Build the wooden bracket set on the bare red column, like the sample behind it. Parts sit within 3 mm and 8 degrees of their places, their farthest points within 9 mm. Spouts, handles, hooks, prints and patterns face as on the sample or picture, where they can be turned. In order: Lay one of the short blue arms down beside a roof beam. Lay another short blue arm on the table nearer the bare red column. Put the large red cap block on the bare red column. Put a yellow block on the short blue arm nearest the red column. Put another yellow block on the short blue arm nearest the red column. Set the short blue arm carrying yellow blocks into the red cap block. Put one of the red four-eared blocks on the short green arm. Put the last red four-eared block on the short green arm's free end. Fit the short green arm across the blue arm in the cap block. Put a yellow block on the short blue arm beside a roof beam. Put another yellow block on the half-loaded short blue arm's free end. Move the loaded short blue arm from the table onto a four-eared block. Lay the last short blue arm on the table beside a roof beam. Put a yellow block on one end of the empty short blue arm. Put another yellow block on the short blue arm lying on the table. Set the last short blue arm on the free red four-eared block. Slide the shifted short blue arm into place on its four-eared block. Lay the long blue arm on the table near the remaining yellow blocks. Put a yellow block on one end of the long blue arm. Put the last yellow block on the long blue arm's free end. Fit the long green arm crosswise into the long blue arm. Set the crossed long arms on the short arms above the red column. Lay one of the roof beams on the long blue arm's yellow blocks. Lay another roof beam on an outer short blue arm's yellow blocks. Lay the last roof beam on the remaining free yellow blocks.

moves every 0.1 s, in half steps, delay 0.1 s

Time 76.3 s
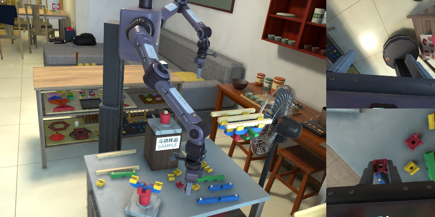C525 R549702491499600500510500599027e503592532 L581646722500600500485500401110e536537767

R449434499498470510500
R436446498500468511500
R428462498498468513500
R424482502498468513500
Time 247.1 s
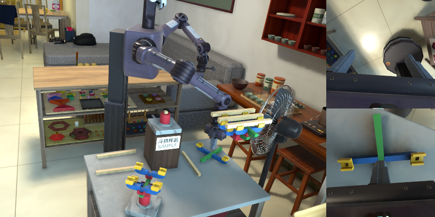C525 R591704581501600500571499430000e534593556 L586674738500600500485500401110e541565783

hold
hold
hold
hold
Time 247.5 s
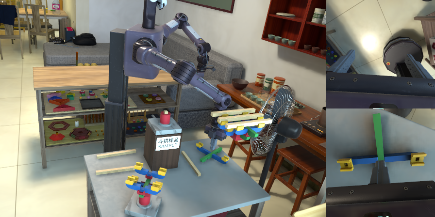C525 R591704581501600500571499430000e534593556 L586674738500600500485500401110e541565783

R500508497501502501500
R500518497
R499520499
R497520500
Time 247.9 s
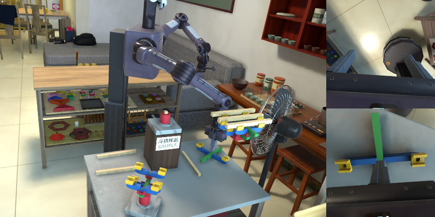C525 R591706580500600500571500429000e534594556 L586674738500600500485500401110e541565783

R497524500
R497524500
R499522499
R496526499
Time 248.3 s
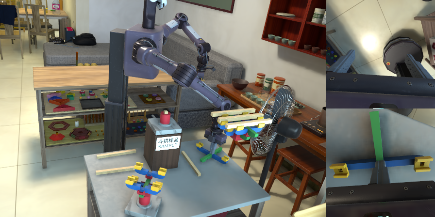C525 R592710580500600500571500429000e535596558 L586674738500600500485500401110e541565783

R496534499
R496538499
hold
hold
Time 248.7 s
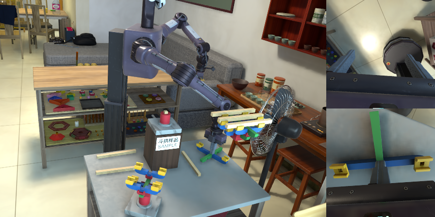C525 R592710580500600500571500429000e536597559 L586674738500600500485500401110e542565782

hold
R493540499
R493540499
R492542500
R493544501500498500500
hold
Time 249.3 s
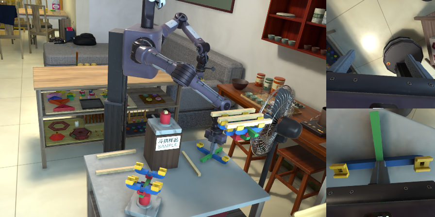C525 R592710580500600500571500429000e536597559 L586674738500600500485500401110e542565782

hold
R492546500
hold
R492542500
R494524500
R499502501500500500500
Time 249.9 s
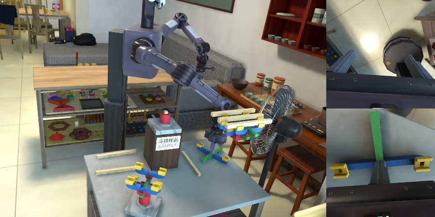C525 R592710580500600500571500430000e537597559 L586674738500600500485500401110e542565782

R499478501
R496456501500502497531
R493460501500510497500
R494480500500518500500
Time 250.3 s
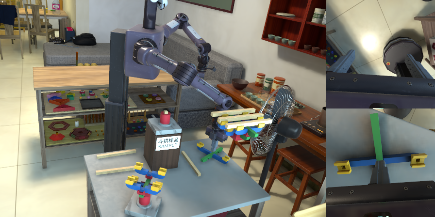C525 R592705581501600500570499428000e535594557 L587674738500600500485500401110e541565783

R497492500500526500500e508496506
R501496499500532500500e508500506
R501494499500534500500
R499494499500534500500
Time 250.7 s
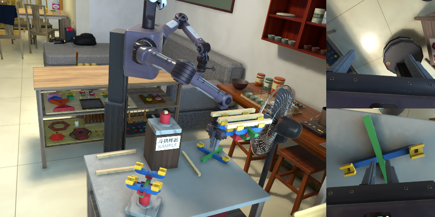C525 R592703580500600500553499415028e534593556 L586674738500600500485500401110e541565783

R499494499500534500500
R501496496500536500500
R501498496500536500500
R501500496500534500500
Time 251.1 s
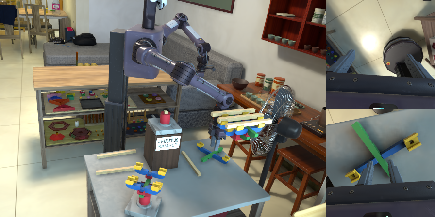C525 R593702580500600499528499404031e533594556 L586674738500600500485500401110e541565783

R503500494500534500500
R503500494500534500500
R501500496500534500500
R503500494501534499500
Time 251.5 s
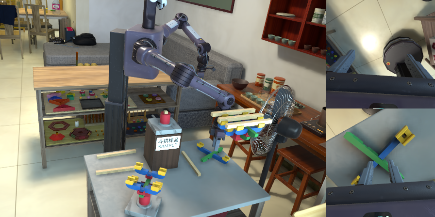C525 R594702579500600499501499400031e533596556 L586674738500600500485500401110e541565783

R503500494500534500500
R501500496500534500500
R501500496500534500500
R503500494500534500500
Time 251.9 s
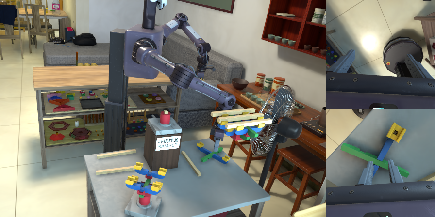C525 R595702578500600500475500403031e533598556 L586674738500600500485500401110e541565783

R503502497500534500500
R500504497500534500500
R499504499500534500500
R499504499499532499500
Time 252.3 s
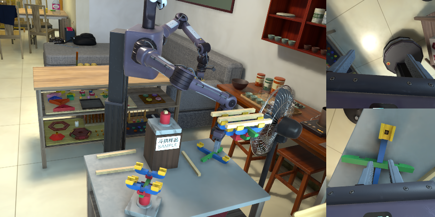C525 R596703577499600500450500413031e533600556 L586674738500600500485500401110e541565783

R499504499499530499500
R497504500500524500500
R497504500501518499500
R500502500501512499500
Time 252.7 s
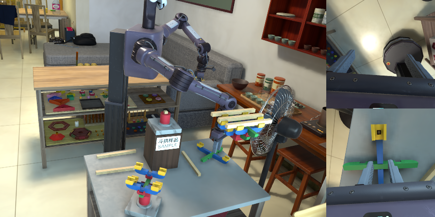C525 R596704577500600500433500426031e533601556 L586674738500600500485500401110e541565783

R499502499500506500500
R497500500
hold
hold
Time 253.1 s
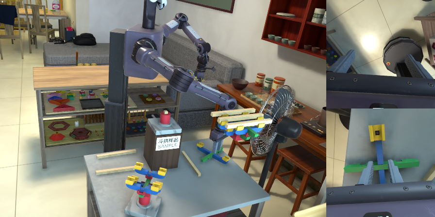C525 R596705577500600500430500429031e532602556 L586674738500600500485500401110e541565783

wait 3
R497498500
hold
hold
R499514499
R499532499500498500500
R499538501
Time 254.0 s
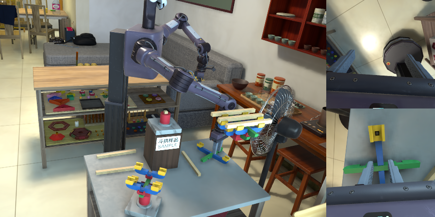C525 R596707577500600500430500429031e533603556 L586674738500600500485500401110e541565783

R500532500500500500469e514512517
R497524500
R499512501
R497504500
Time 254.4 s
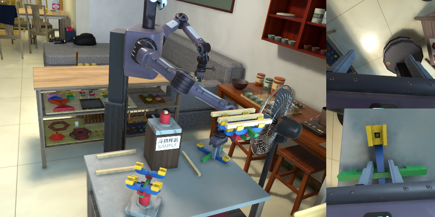C525 R596714577499600500430500428031e535605559 L586674738500600500485500401110e541565783

R499500499
hold
hold
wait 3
R497486500
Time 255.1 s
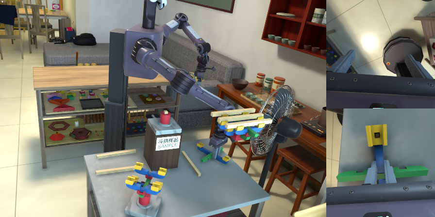C525 R596714577500600500430500428014e535606559 L586674738500600500485500401110e541565783

R497472500
R497456500
R496446501
R489438497503498497500
